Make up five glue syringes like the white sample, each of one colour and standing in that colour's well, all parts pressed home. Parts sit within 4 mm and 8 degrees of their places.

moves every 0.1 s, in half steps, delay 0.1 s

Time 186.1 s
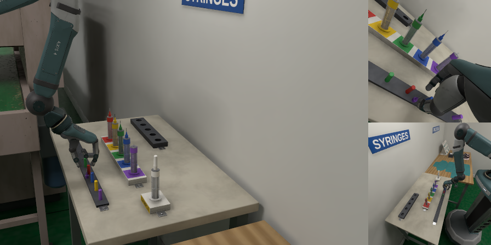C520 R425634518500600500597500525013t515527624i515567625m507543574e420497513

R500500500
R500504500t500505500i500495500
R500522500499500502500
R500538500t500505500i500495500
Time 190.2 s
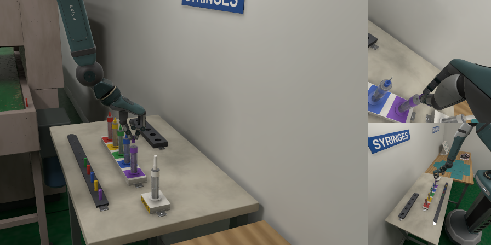C520 R462612522503600502598496519000t515538624i516554626m507543570e407477507

R500510500
R500510500
R500512500
R500514500
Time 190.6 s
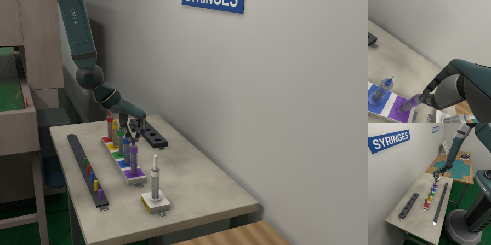C520 R462614523504600503598496519000t515538624i516554626m507543570e409478507

R500514500
R500514500
R500514500
R498514499500500500500
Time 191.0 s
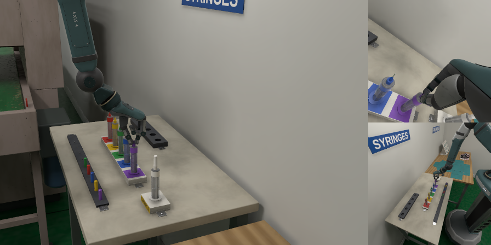C520 R462616523504600503598496519000t515538624i516554626m507543570e410480507

hold
hold
R500512500
Rt502503499i501496499
R500506500t500501500i500499500
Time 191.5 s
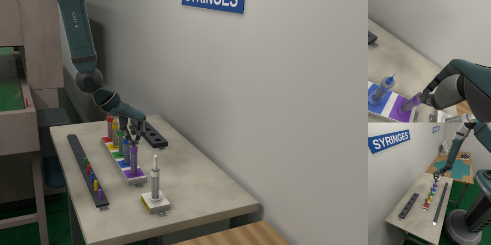C520 R462616523505600503598495518000t515539624i516554626m507543570e410480507

R498500499t500499500i500501500
Rt500497500i500503500
Rt500495500i499505500
Rt501487500i499513499m500500502
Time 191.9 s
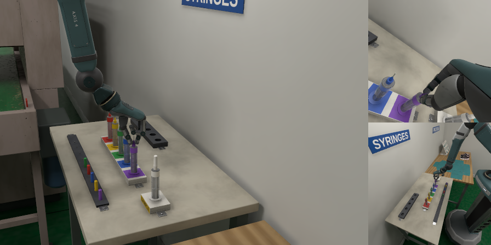C520 R462616522504600503598496518000t515537624i516556626m507543570e410480507

R500496500t500488500i498514498
R500478500t500494500i499508499
R498462499i500502500m499500502
R492458500i500498501m499500502
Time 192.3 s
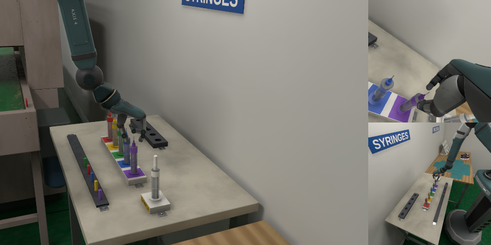C520 R462613523504600503598496518015t515526624i515569625m507543572e409478507

R477466502500498500500
R449480504499496502500m500501502
R422494504498492501500
R409508505498492501500
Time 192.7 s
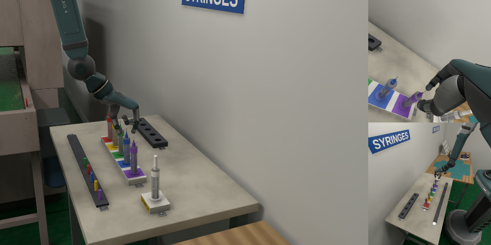C520 R454608523503600502598496520014t515527624i515567626m506543574e402472506

R410516507499492502500
R426524505499492504500
R442530506499492504500
R454544508499492504500
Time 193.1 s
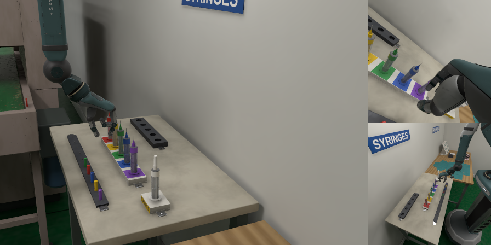C520 R437611524502600501596497526014t515527624i515567626m506544574e401471509

R460556509499492502500
R461562505499494502500
R463562500499496502500
R471558498
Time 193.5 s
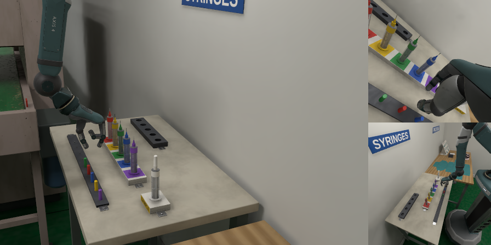C520 R428623525501600500595499531014t515527624i515567626m506544574e409481514

R482554499499498502500
R492546500
R498536499
R500520500
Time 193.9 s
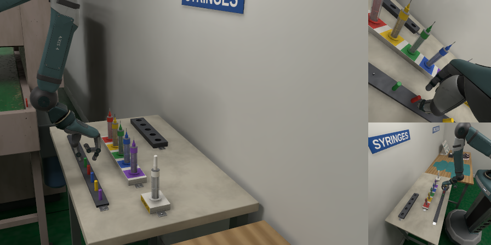C520 R425633524500600500595500532014t515527624i515567626m506544574e417493518

hold
hold
hold
R500512500t500505500i500494500
R500526500
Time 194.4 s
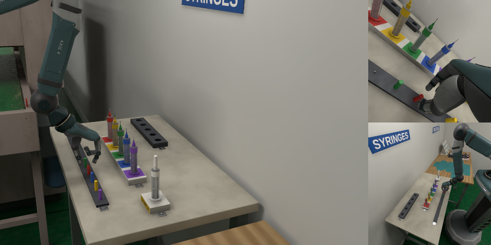C520 R425635524500600500595500532014t515527624i515567626m506544574e418496518

R500526500t500505500i501493500
R500518500t500505500i501493500
R500508500t500505500i501493500
Rt500505500i501493500
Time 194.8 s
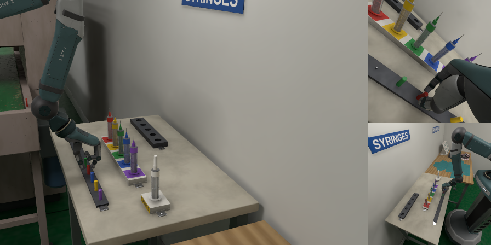C520 R425640524500600500595500532005t515532625i516560626m506544574e420502519

Rt500501499i500497499
Rt501503499i501495498m500500498
Rm500500497
Rt501504499
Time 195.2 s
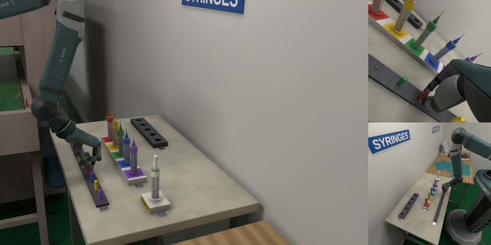C520 R425640524500600500595500532002t515534625i516556626m506544574e421502519

Rm500500497
hold
R500496500
R500478500
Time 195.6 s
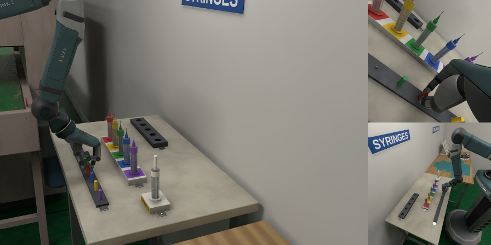C520 R425640524500600500595500532001t515534624i516556626m506544570e421502519

R499456502
R500442506500498500500
R501438511500496500500
R511436520500494500500
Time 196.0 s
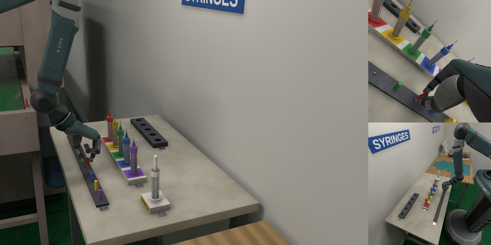C520 R425632525500600500595500532001t515534624i516556626m506544570e416493518

R520436533500492500500
R519432549500488500500
R511430562500484500500
R499436566500482500500
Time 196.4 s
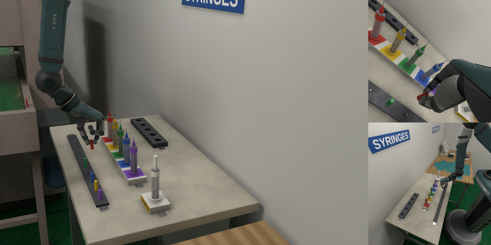C520 R428618531500600500592500538001t515534624i516556626m506544570e405478518

R490450564500482500500
R490464557500484500500
R495474559500484500500
R502476573500482500500
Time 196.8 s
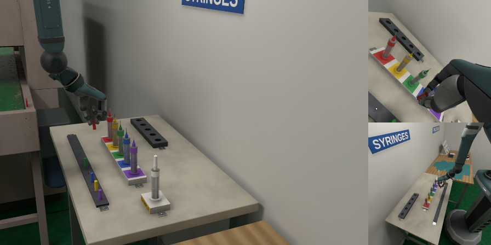C520 R427607544500600500587500550001t515534624i516556626m506544570e392468520

R505478591502480501500
R506482602502480501500
R507486606502480501500
R509492607500482500500
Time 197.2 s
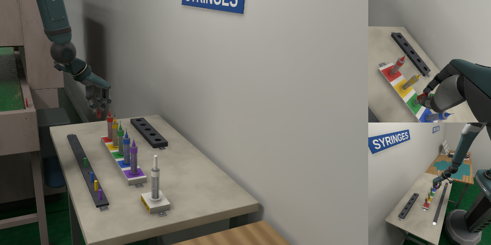C520 R428603561500600500579500561001t515534624i516556626m506544570e387466525

R507496604500482500500
R506500595500484500500
R503502582502488501500
R502506559502492501500
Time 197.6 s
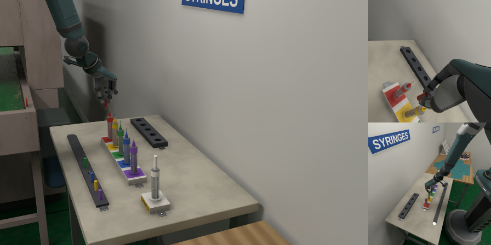C520 R430602582500600499571501571001t515534624i516556626m506544570e385470533

R500510535
R499508516
hold
hold
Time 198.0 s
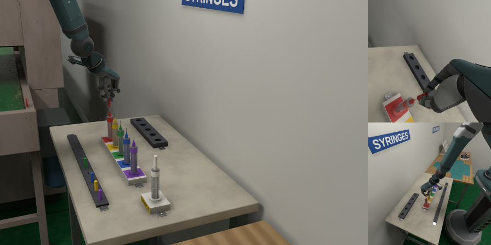C520 R431604591500600500568501573001t515534624i516556626m506544570e386473537

hold
R502506499499502502500
R504514499501506504500
R504522499
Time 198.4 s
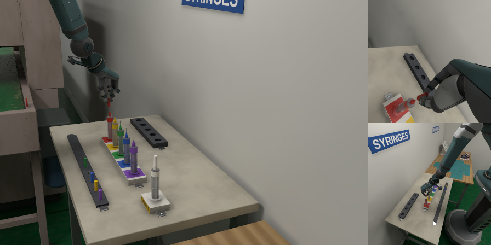C520 R431604591499600500568501573001t515534624i516556626m506544570e386473537

R501526498
R499524498
R500520500
R500514500
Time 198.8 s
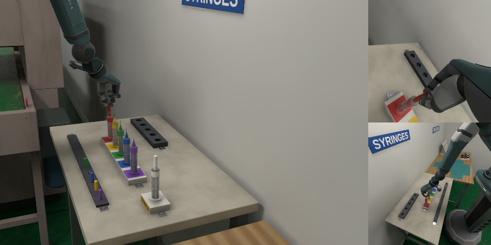C520 R431609591498600500570501571001t515534624i516556626m506544570e388477539

R500508500
hold
hold
hold
